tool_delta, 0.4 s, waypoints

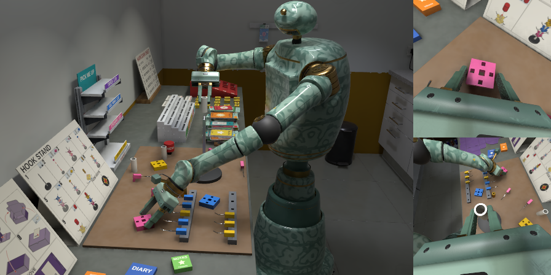R -7 419 1399, -4 71 -71, -100 0 6, 24. L -198 716 1030, -66 71 -26, -36 0 93, 67. Base. Camera 1549, 0 38 92, 100 0 0

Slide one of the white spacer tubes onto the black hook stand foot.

R501499521500500500476 L500499503501500500500 B500500500
